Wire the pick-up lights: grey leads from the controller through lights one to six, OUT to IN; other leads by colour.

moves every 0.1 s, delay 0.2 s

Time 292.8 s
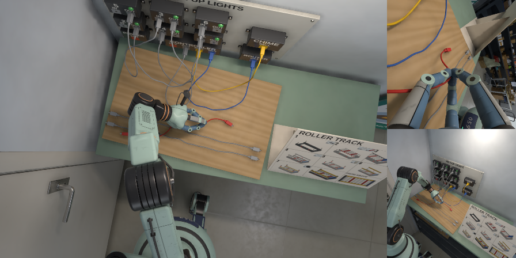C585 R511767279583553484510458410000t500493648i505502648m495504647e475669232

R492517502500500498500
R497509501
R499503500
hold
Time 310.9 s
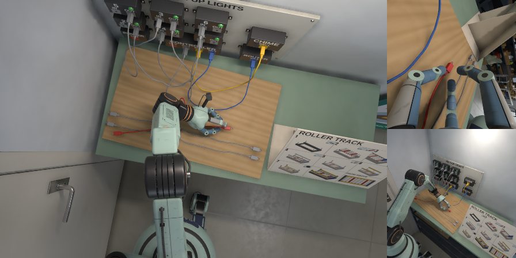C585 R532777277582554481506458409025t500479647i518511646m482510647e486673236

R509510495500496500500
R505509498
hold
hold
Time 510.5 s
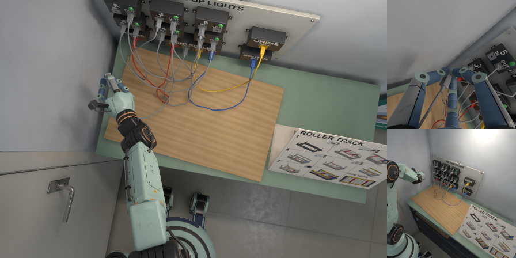C585 R436720307454538580583487554011t500486648i509505646m487511648e485638194

R497533478502484493500
R498534481502485494500
R498535483502485494500
R498537485503485494500
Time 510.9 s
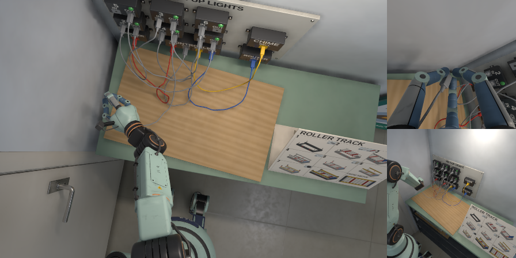C585 R433732295439542567565478573011t500486648i509505646m487511648e485640198

R499538487503485495500
R499538488503485495500
R499537488503486495500
R499538488503486495500
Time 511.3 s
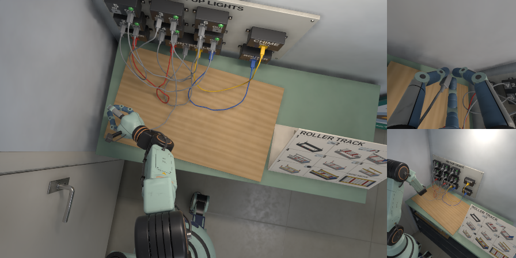C585 R432750286428545553543469585011t500486648i509505646m487511648e486646210

R499538490504486495500
R500538493504486495500
R500535496504486496500
R500531499503488496500
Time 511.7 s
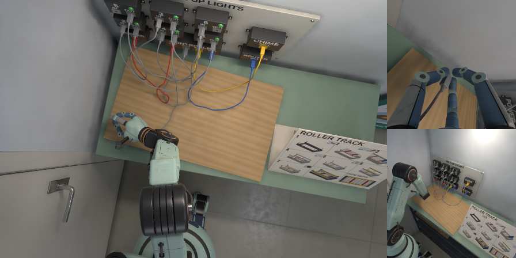C585 R431767281421548539521462590011t500486648i509505646m487511648e486656222

R500523500502493498500
R500515500
R500508500
hold
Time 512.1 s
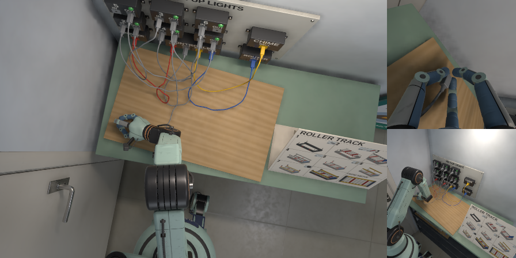C585 R431780279418550528504457590011t500486648i509505646m487510648e487666232

hold
hold
hold
Rt500502499m502497499
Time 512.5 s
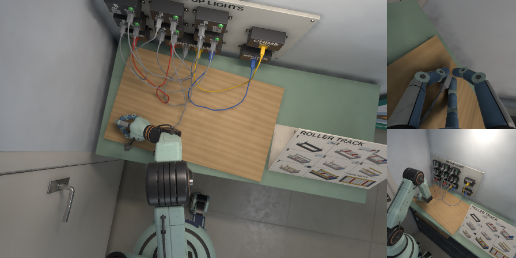C585 R431782279418550528504457590011t500486648i509505646m487510648e487668233

Rt500501500m501499500
Rt500499500i501501500m499501500
Rt500497500i503502500m497502500
Rt500495500i505503500m495502500
Rt500491499i508504500m493502499
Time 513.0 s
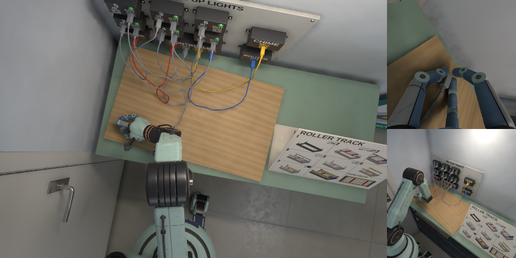C585 R431782279418550528504457590012t500486648i509505646m486511648e487668233

Rt500494499m497499499
Ri505503500
hold
hold
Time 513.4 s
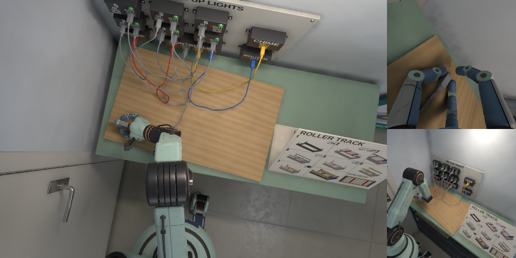C585 R431782279418550528504457590024t500480646i516509646m481513647e487668233

Rm501499500
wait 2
R502500499499501499500
R504500499499502498500
R506499499499502497500
R508499499499503496500t500498501
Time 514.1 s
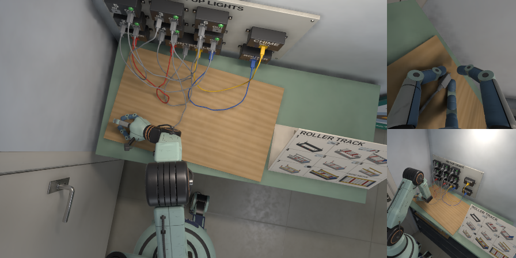C585 R432782279418551528505457590025t500480646i518511646m482511647e487668233

R507500498499502497500t500498501
R505502498
R503502499
R502502500
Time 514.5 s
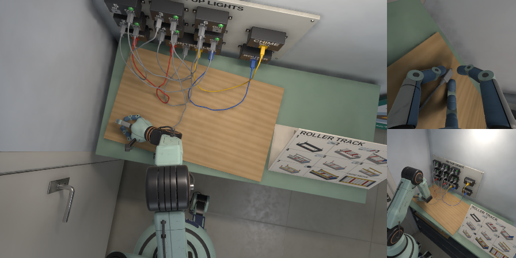C585 R434782279422554530506458591026t500479647i518511646m482511647e487665231

hold
hold
Rt500504501i496498501m505496500
Rt500504500
Rt500505500i496498500m505496499
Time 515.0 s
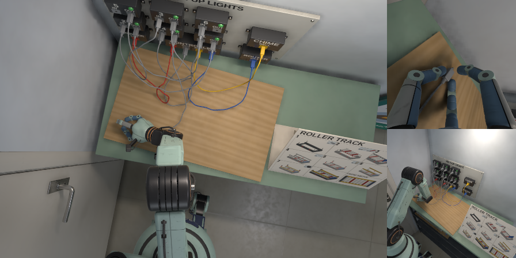C585 R435782278422554530506458591025t500480646i518511646m482511647e488665231

Rt500505500i495497500m504497500
Rt500504498i495497497m506496497
Rt500510495i488493493m514492492
Rt500514492i484490489m519488487
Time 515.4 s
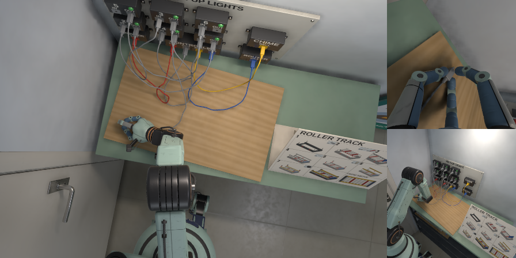C585 R435782278422555530506458591015t500484647i514508647m486509648e488665231

Rt500508496i493496496m510491493
R500498500t500506497i501501501m505490496
R501494499t500508496i500501500m507489494
R503489499t500510495i498500499m509487493
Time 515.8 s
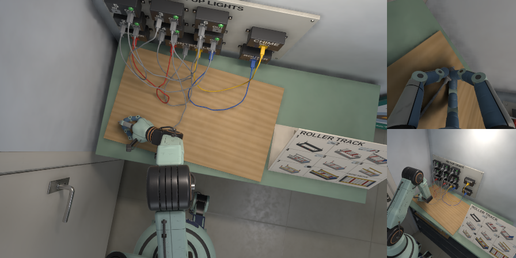C585 R435782279422555530506458591006t500486646i504502641m490510646e488665231

R504486498t500511495i496498498m510486492
R503489498m509486492
R501494500
Rm509486492
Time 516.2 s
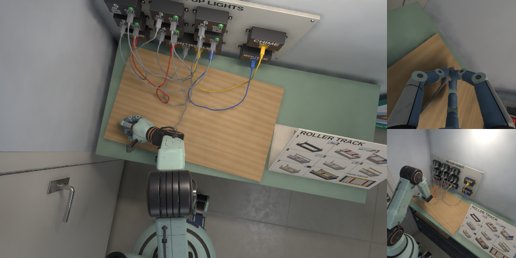C585 R437777278422555530506458591006t500485646i504503641m490509646e489662228

R500500500
hold
R503496500500501499500m509485492
R508489500
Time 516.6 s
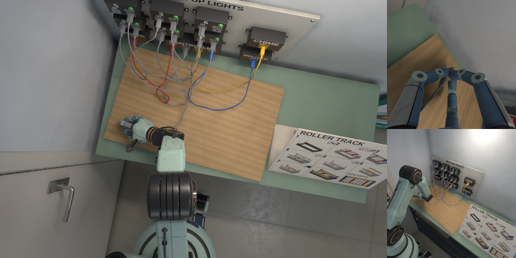C585 R437777278422555530506458591005t500485646i504502641m490508646e489661227

R509479504499504497500
R507472512498508494500
R502466518498511491500t500512494i499500499m509485492
R500461523498514491500
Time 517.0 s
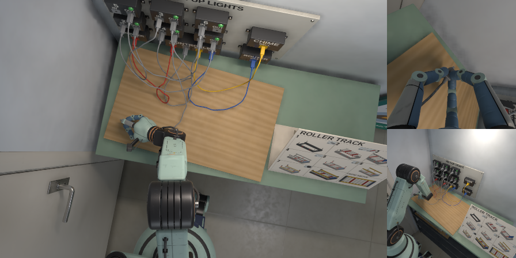C585 R440770280425558533508459591005t500485646i503502641m489508646e490657222

R499459525499516492500
R499460526500517494500
R499462526501518496500
R499463526502519497500t500513493i500500501m508484492
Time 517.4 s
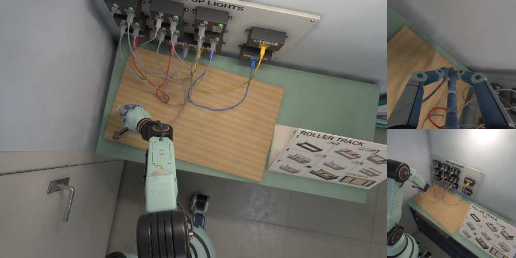C585 R440754290442567546522459589005t500485646i503502640m489508646e486646208

R499464525503519499500
R499467524503518500500t500514493i499499500m509483491
R499470524502518501500t500510495i500500499m507488494
R499473524503518503500t500508496i503502501m505490495
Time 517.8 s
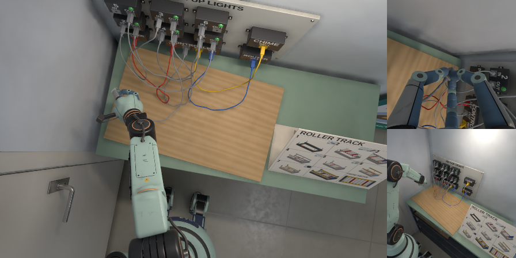C585 R440739302459568561544456578005t500485646i503502641m489508646e484641199

R499474524504518504500
R499475523504518504500t500510495i500499500m508489494
R499477523504517504500t500509496i499499500
R499479523505517505500
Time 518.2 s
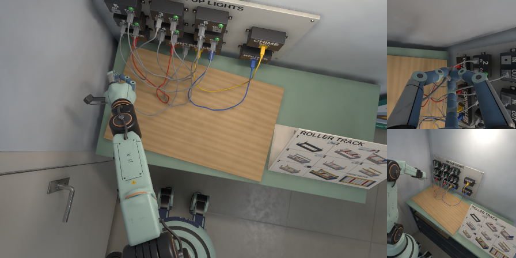C585 R440729311473564572563455564007t500485646i505503642m488508646e482640197

R499479523505517506500
R498480523506517506500m508489495
R499482523507516506500t500508496i501501500m507490495
R499483523507516506500t500510495i499500499m508488494
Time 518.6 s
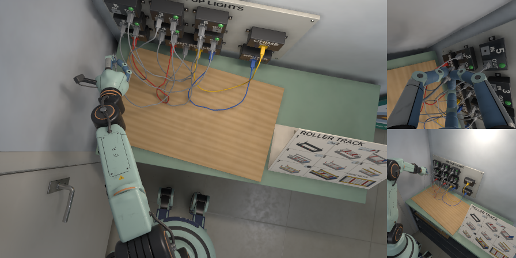C585 R440718323490557582582458539006t500485646i504502642m488508646e479642200

R500484523507516507500t500511495i497498498m511487492
R500488523507515507500t500512494i495497497m512485491
R502492526506512505500t500511495i498499499m510487492
R503495531504507503500t500512494i498499499m512485491
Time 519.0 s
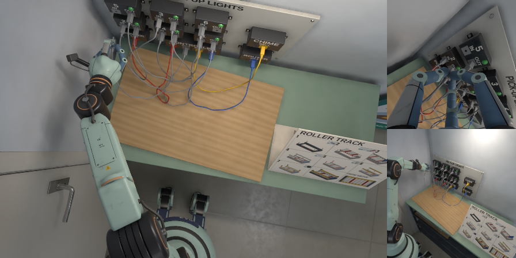C585 R440711332504550587591463517006t500485646i503502641m488508646e474645206

R504498531
R505502527t500514493i496498497m514484489
R504502517t500512494i498499499m512485491
R501501507t500511494i499500499m511486491
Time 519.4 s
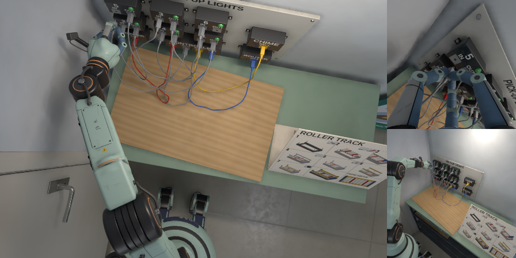C585 R442709346512545588594467504005t500485646i502501640m488508646e470652214

R500500501
hold
hold
hold
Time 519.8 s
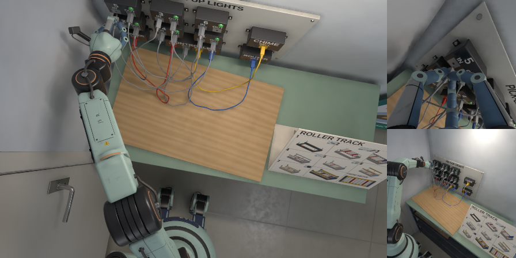C585 R443710349512545589594467504005t500485646i502501640m488508646e469655218

R500500501499500500500
R499499501497499501500
R498499502495499501500
R498499502494499501500
R498500503496499501500m510485492
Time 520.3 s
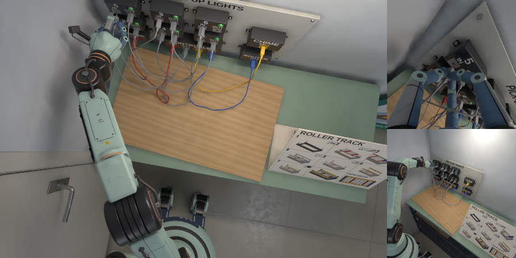C585 R443710349511546588594468505005t500485646i502501640m488508646e470655218

R499500504498499501500
hold
hold
hold
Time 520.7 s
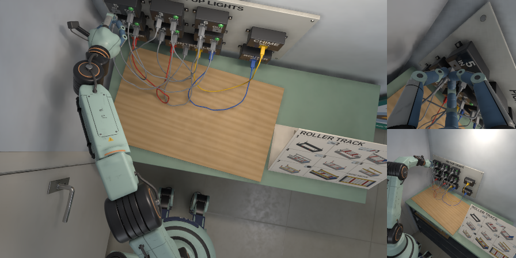C585 R442710351509552585595469508005t500485646i502501640m488508646e469656219

R501500500498499500500
R501500501497499500500
R501500502498499500500
R500500503
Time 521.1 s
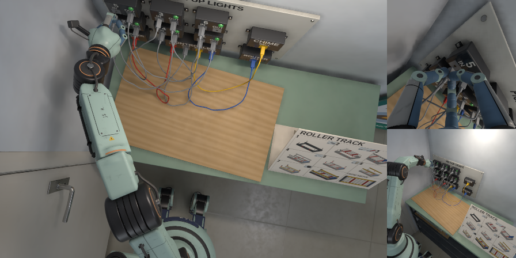C585 R442710351509553584595470509005t500485646i502501640m488508646e470656219

R501500503
R501500503
hold
Rt500512494i498500499m511484490
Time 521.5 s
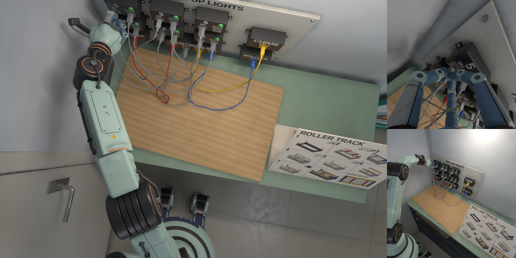C585 R442710352508554584595470511005t500485646i502501640m488508646e470657220

Rt500514493i496498498m513483489
Rt500515492i494497496m515482487
Rt500516492m516481487
R500500500
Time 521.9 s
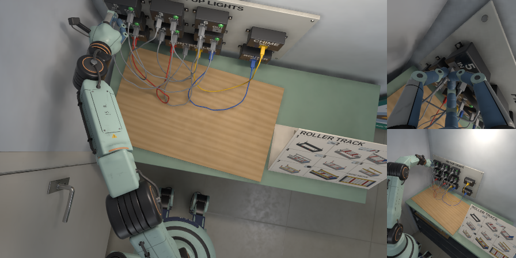C585 R442710352508554584595470511004t500485646i502501639m488507646e470657221

Rt500516491i494497496
R500500500t500514493i498499499m513483489
Rt500512494i501501501m510486491
R501499501
R501499502
R501500503i499499499m512486491
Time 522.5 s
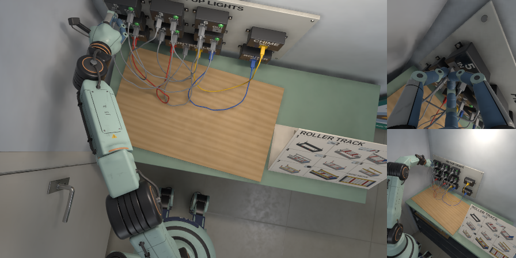C585 R442709352508554584595470511004t500485646i501501639m488507646e470657220

Rt500514493i497498498m514485490
Rt500515492i495497497m515484489
Rt500516491i495497496m517482487
hold
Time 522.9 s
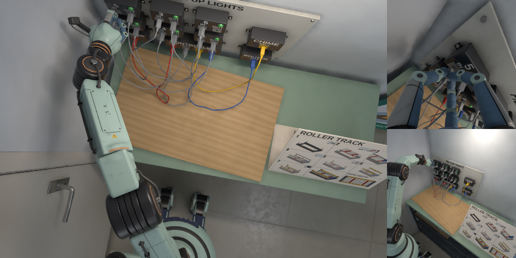C585 R442709352508554584595470511004t500485646i501501639m487507646e470657221

Ri495497496
hold
R500501500
R500501498
R500500498501500500500t500514493i498499499m514484489
R500500498502500500500t500512494i501501501m511486491
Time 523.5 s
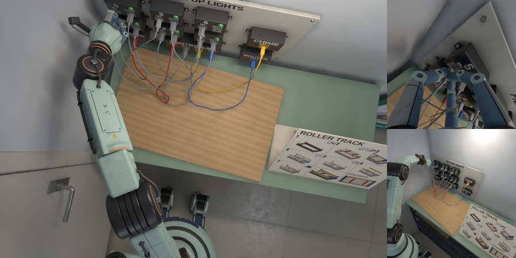C585 R442709352508554584595470511004t500485645i501501639m488507646e470657221

R499500498503499500500
hold
R500501500501500499500
hold
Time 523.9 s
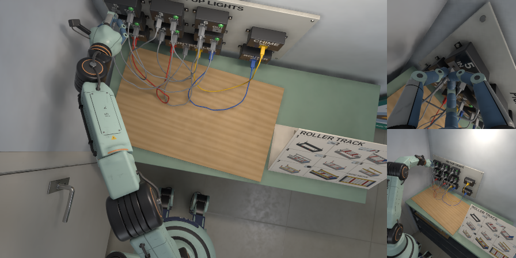C585 R442709352507552585595469510004t500485646i501501639m487507646e470656219

hold
Ri499499500m511486492
hold
hold
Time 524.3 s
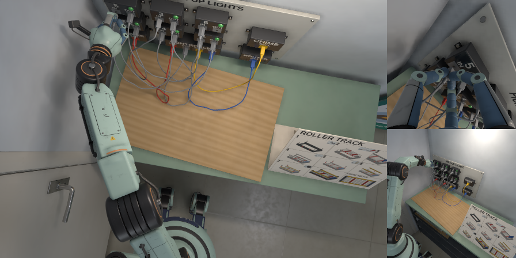C585 R442709352508551586594468510005t500485646i502502640m488507646e470656219

hold
R501500501
hold
R500500501
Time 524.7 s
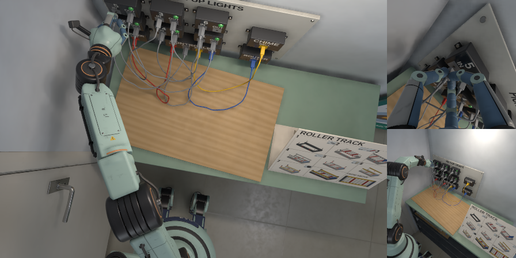C585 R442709352508551586594468510005t500485646i501502640m487507646e470656219

Rt500511495i499499499
hold
hold
R500500501
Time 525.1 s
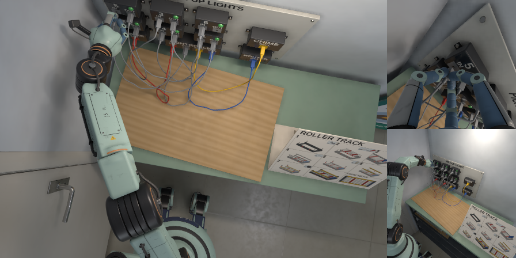C585 R442709352508551586594468510005t500485646i501502640m487507646e470656220

hold
R500500502
hold
R501500502t500512494i497498498m512485491
R501500503t500514493i495497496m514484489
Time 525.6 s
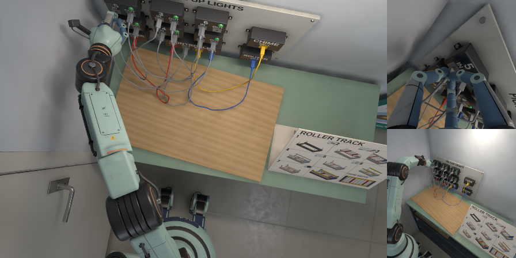C585 R442709352508551586594468510004t500485646i501501640m487507646e470657220

Rt500515492i494496494m516483488
Rt500516492i493496494m517483487
hold
Ri495497496
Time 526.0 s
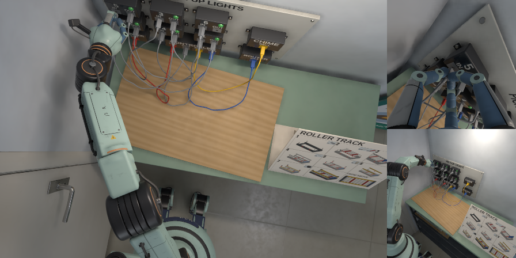C585 R442709352508551586594469510004t500485646i500501639m487506646e470657220

hold
R501501502
R501501503
hold
R501501504
hold
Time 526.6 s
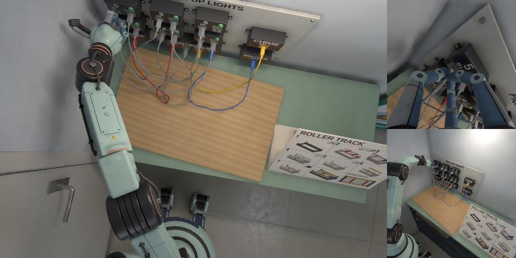C585 R442709352508551586594469510003t500485646i500500638m487506646e470657220

Ri496497498
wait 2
R502501503
hold
R502501504t499517491
hold
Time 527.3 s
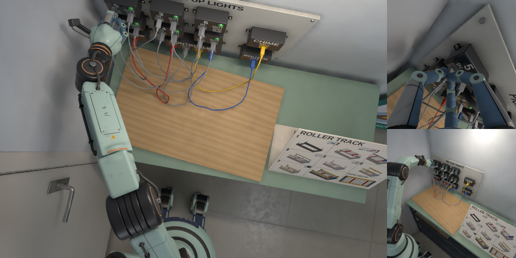C585 R442709353508551586594469510004t500485646i500500638m487506646e470657220

hold
R502500504
hold
Rt499517491i497498498m518484487
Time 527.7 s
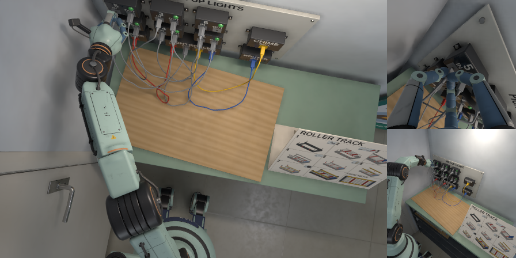C585 R442709353508551586594469511004t500485646i500500638m487506646e470657220

R502501505
hold
hold
R502502505
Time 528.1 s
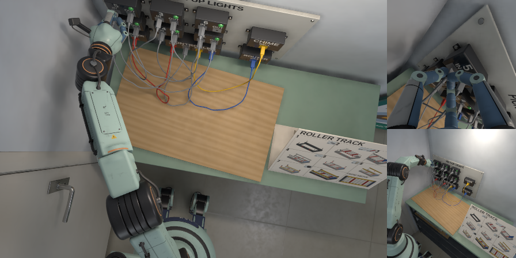C585 R443709353508551586594469510004t500485646i500500638m487506646e470657221

hold
R503503506
Rt499517491i498498499
R502503506
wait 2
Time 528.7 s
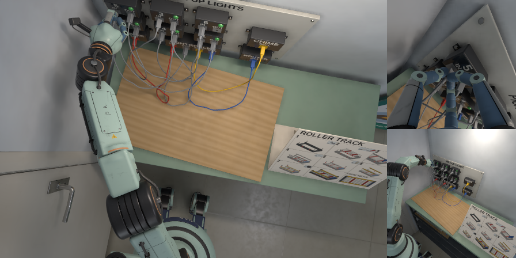C585 R443709353508551586594469510004t500485646i500500638m487506646e470658221

R503503507
R503504508
R503504509
hold
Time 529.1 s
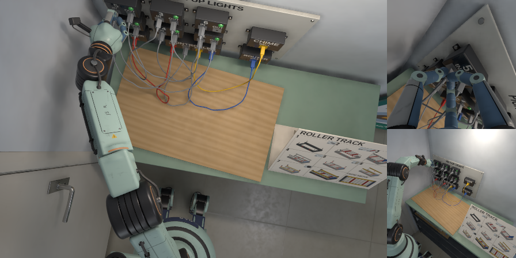C585 R443709353508551586594469511004t500485646i500500638m487506646e470658221

R503503509
hold
R503504508t500516491i495498497m521490486
hold
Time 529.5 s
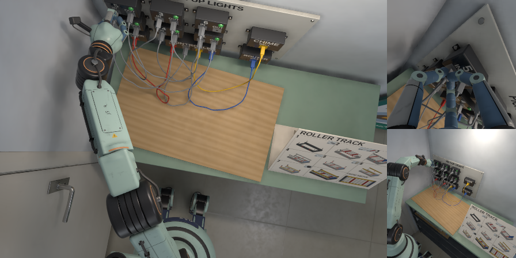C585 R443709354507551586594469511004t500485646i500499638m487506646e470658222

hold
Rt500515492m519487487
hold
hold
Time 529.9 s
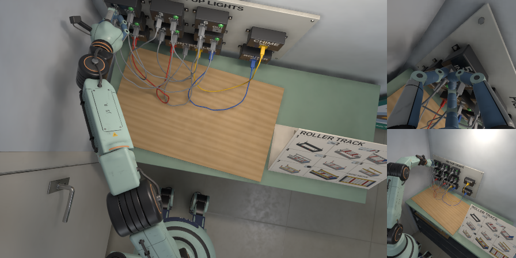C585 R443709354507551586594469510003t500486645i500500638m489508645e470658222

R502503506m518485488
R502503507
R502503508
hold
R502504508
Rm518485487
